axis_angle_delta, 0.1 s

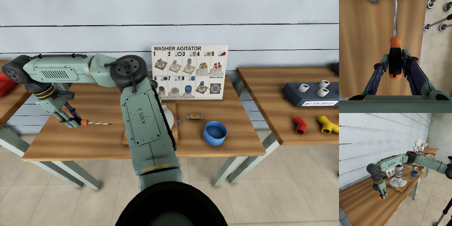R 610 429 119, -3 -17 -99, -100 -5 4, 32. Base. Head 2 49. Camera 234 3 608, 66 2 -75, 3 -100 0

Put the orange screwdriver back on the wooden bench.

position: 0.0 1.9 -4.7; rotation: -0.99 -0.03 0.14 3.5; gripper: 2.0
base: 0.0 0.0 0.0
